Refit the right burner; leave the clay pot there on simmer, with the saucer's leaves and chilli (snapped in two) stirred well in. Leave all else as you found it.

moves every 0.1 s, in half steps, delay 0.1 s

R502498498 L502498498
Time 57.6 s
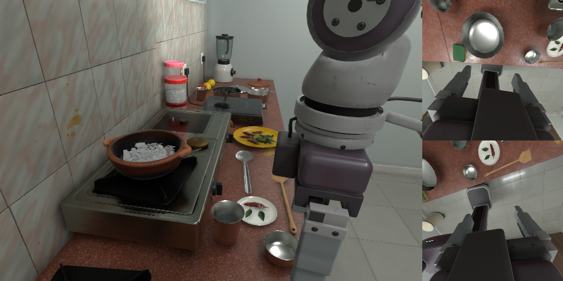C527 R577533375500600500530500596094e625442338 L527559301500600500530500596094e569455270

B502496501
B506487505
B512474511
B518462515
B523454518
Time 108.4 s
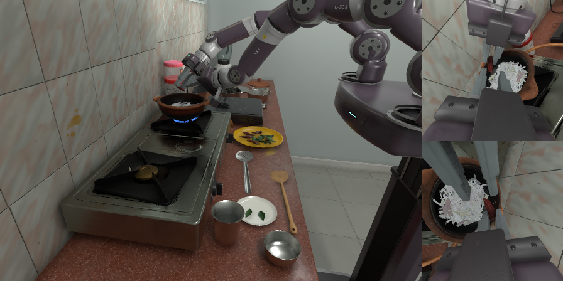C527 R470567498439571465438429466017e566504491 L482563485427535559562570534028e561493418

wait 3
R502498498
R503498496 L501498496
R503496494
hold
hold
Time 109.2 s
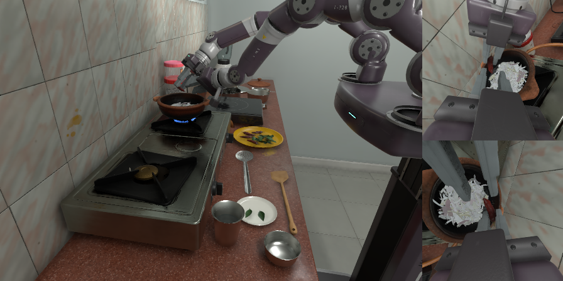C527 R470568498439571465438429466017e566505490 L482563485427535559562570535028e561493418

R503498496
hold
R503508496 L492508501
R503522496e498526500 L479524507498500500500e492514503
R503522496 L472526512
L474520514
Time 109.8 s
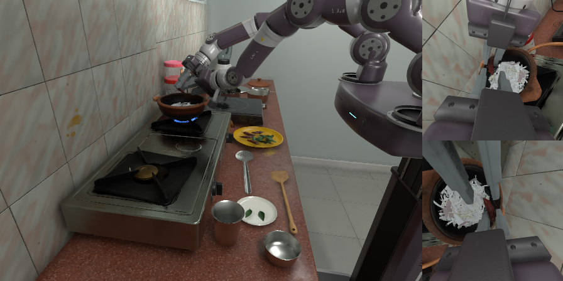C527 R470569497439571465438429466017e566507490 L481565485427536559562570534028e559495419

L478514515
L480508515500500502497
L487504508
L496500501500500500497
hold
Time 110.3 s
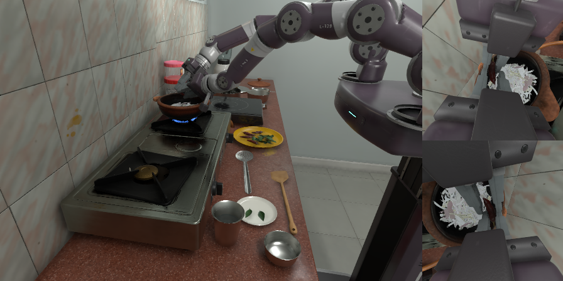C527 R470571497439571465438429466017e566508490 L473570490427536558562571534025e556504421

L502496498502500500497
hold
L503498496500500500497
hold
L502496498500500500497
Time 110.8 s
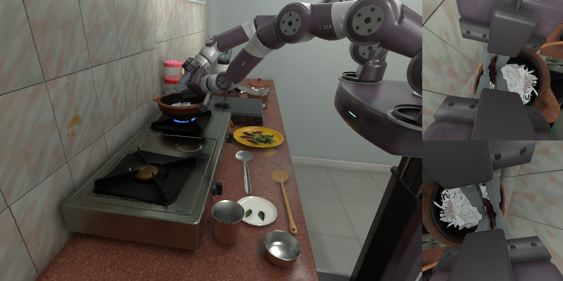C527 R470571497439571465438429466017e566508490 L473570490427536558562571534016e556504421

L502496498
L502496498500500502497
R503498496500500500497
L502498498500500500497
hold
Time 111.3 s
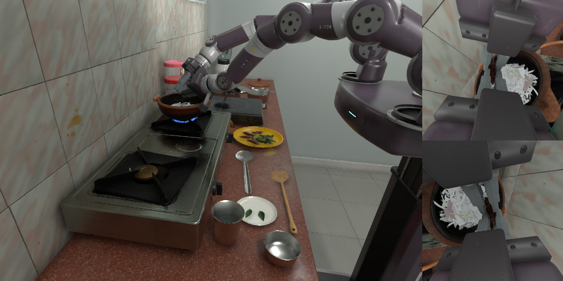C527 R470571497439571465438429466017e566508490 L473570490427536558562571534013e556504421

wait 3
R502498498493510495500
R502500502483520490500
R503502505476528486500
R505502505470534484500 L501498496502500498500
R503502506468536481500 L503498496509496493500
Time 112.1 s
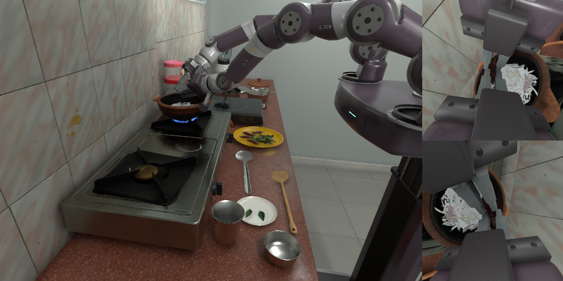C527 R470572498439571465430431483017e566508491 L473570490427536558562571534013e556504421

R503502506468536481500 L503498496518490486500
R504506503467538479497 L503498496527486478500
R506508499465542479500 L503498494534482472500
R506510497463544479497 L505498493541480469500
R507504495474530484500 L505498495529486478500
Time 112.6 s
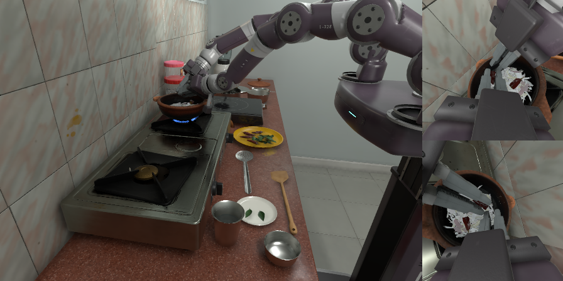C527 R471574500439571465421447530011e565506492 L473570490427536558567552552013e556504421

R505502497491512495497 L503498496
hold
R502498498500500500500
R503496496
hold
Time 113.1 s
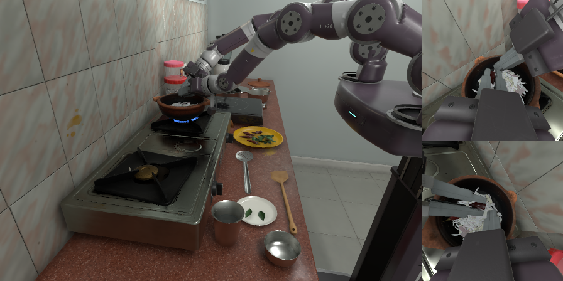C527 R471575500438571465423456547000e565506492 L474570490427536558568538562013e556504421

R502498498
hold
hold
R503496496
hold
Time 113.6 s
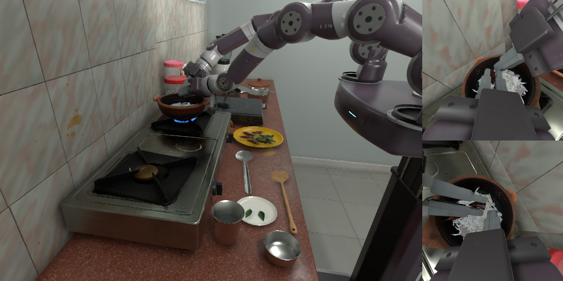C527 R471575500438571465423456547000e565506492 L474570490427536558568539562013e556504421

hold
hold
hold
hold
hold
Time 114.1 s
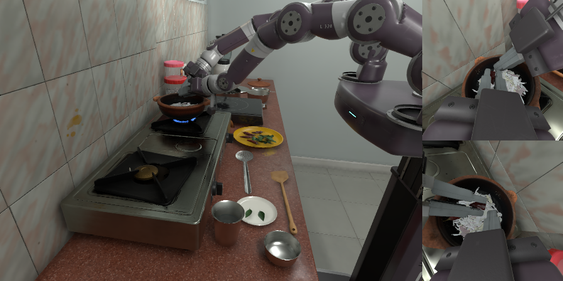C527 R471575500438571465423456547000e565506492 L474570490427536558568539562013e556504421

hold
hold
hold
hold
hold
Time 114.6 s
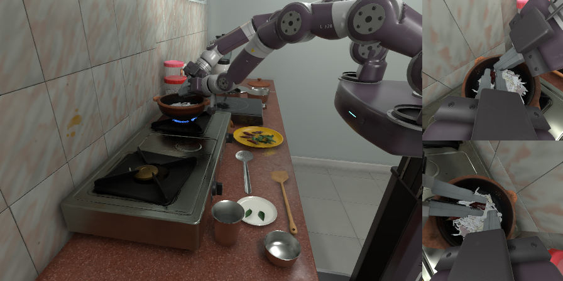C527 R471575500438571465423456547000e565506492 L474570490427536558568539562013e556504421

hold
hold
hold
hold
hold
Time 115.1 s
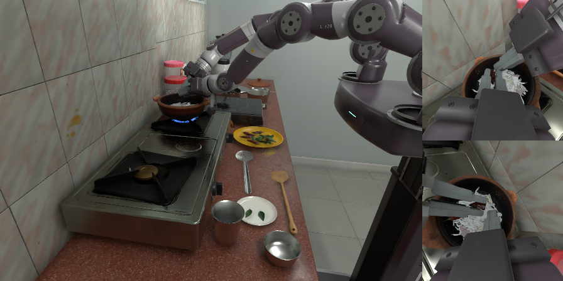C527 R471575500438571465423456547000e565506492 L474570490427536558568539562013e556504421

hold
hold
hold
hold
hold
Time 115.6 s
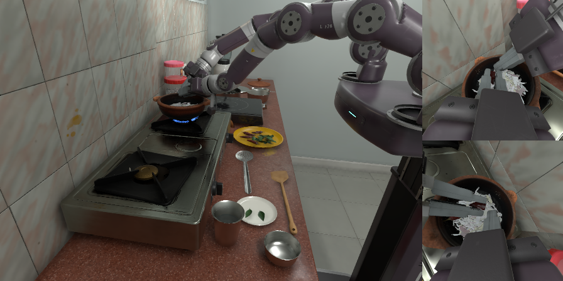C527 R471575500438571465423456547000e565506492 L474570490427536558568539562013e556504421

hold
hold
hold
hold
hold
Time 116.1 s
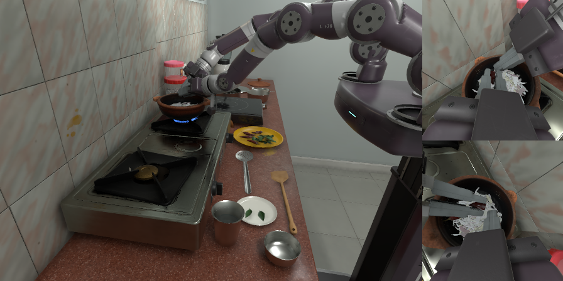C527 R471575500438571465423456547000e565506492 L474570490427536558568539562013e556504421

hold
hold
hold
hold
hold
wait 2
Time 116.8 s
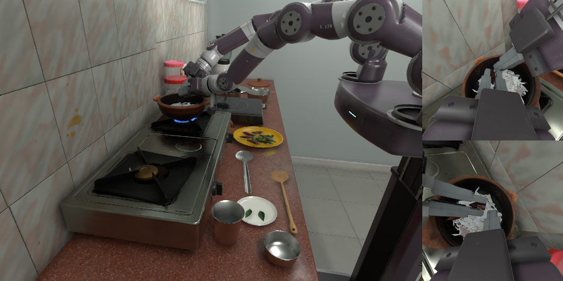C527 R471575500438571465423456547000e565506492 L474570490427536558568539562013e556504421

hold
hold
hold
hold
hold
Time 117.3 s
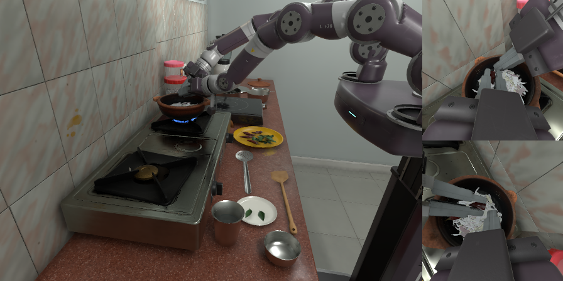C527 R471575500438571465423456547000e565506492 L474570490427536558568539562013e556504421

hold
hold
hold
hold
hold
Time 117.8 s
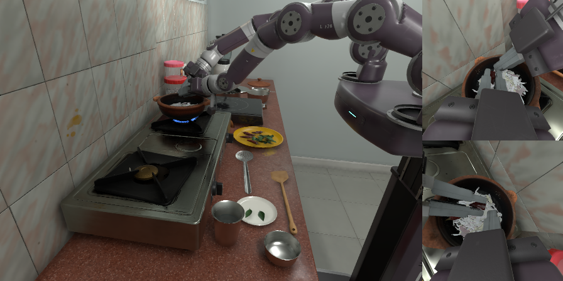C527 R471575500438571465423456547000e565506492 L474570490427536558568539562013e556504421

hold
hold
hold
hold
hold
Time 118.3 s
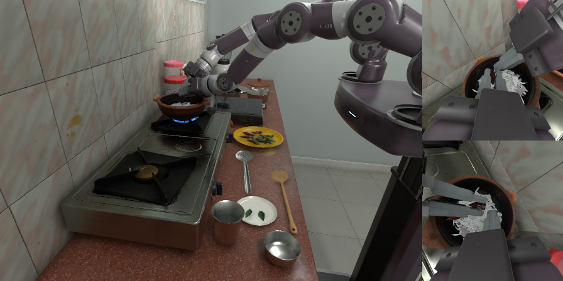C527 R471575500438571465423456547000e565506492 L474570490427536558568539562013e556504421

hold
hold
hold
hold
hold
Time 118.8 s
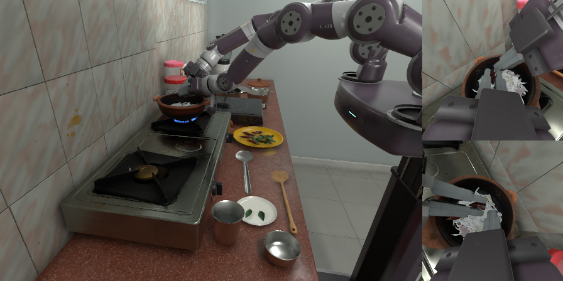C527 R471575500438571465423456547000e565506492 L474570490427536558568539562013e556504421

hold
hold
hold
hold
hold
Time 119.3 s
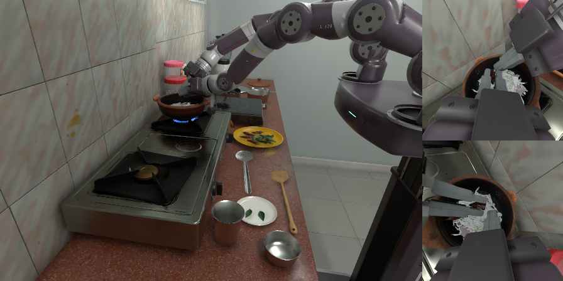C527 R471575500438571465423456547000e565506492 L474570490427536558568539562013e556504421

hold
hold
hold
hold
hold
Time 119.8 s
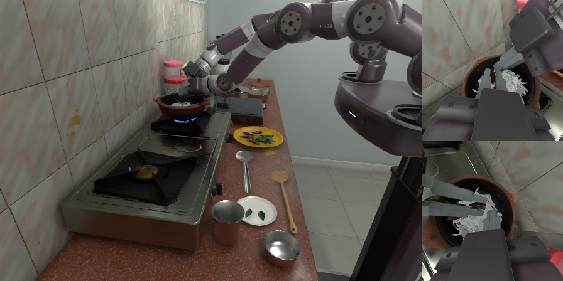C527 R471575500438571465423456547000e565506492 L474570490427536558568539562013e556504421

hold
hold
hold
hold
hold
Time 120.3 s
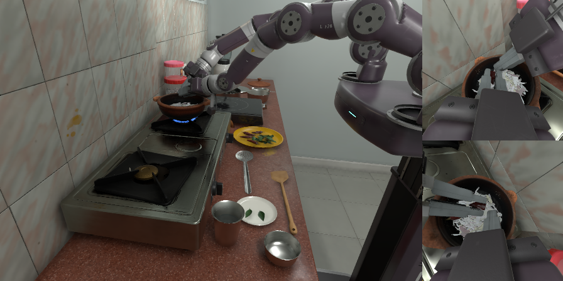C527 R471575500438571465423456547000e565506492 L474570490427536558568539562013e556504421

hold
hold
hold
hold
hold
